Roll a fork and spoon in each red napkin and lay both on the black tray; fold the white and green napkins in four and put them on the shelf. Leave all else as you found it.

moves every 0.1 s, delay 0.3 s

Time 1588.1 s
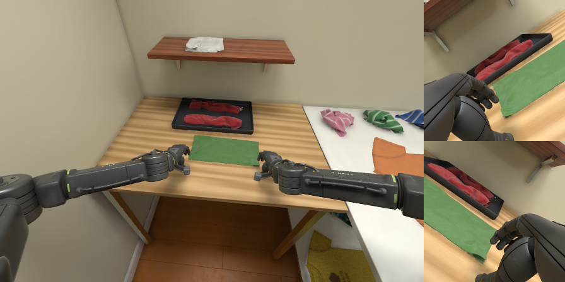C544 R547636354485595529510472596045t512511605i518568605m503569605r490569602l477571592e609570280 L476635361520595525490528404046t513490604i518431605m503431605r489431602l477429592e400583291 E506545

R493498495499493499500t501499500 L498498497
R489497493498489498500 L497496497
R487497492497487498500t500499500i500501500m500501500r500501500l500501500 L496496496
R485496491497485498500t500499500e499486505 L495495496501500500500
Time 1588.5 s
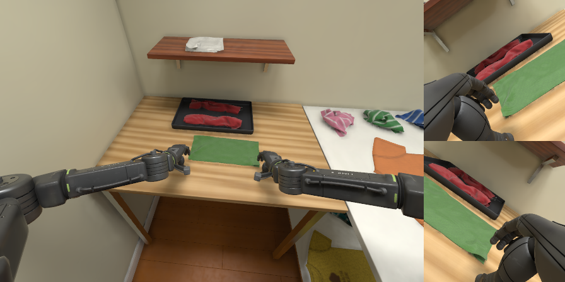C545 R545636353485595528507473596045t512510605i518568605m503569605r490569602l477571592e609569280 L476635360520595525490528404046t513490604i518431605m503431605r489431602l477429592e400583290 E506545

R483496490497483498500 L495495495
R482496489497482497500 L495494494
R481496488497481496500t500499500i500501500m500501500r500501500l500501500 L495494494501500500500
R480497488497480496500 L495493493
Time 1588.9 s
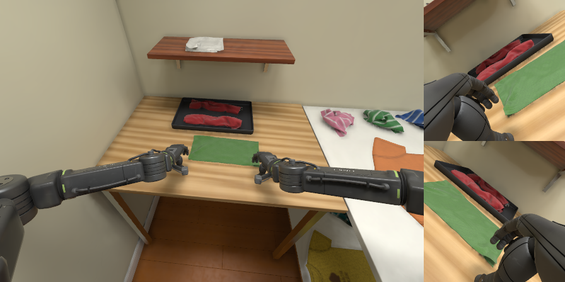C545 R541635350483596522490476597047t513510605i518569605m503569605r490570602l477572592e608566281 L474634359520594526490528405046t513490604i518431605m503431605r489431602l477429592e398582289 E506545

R479496488497479496500 L495494494501500500500
R479497487497479496500 L494494494501500500500
R479497487497479496500t500499500 L494494494
R480498487498480496500 L495494493501500500500
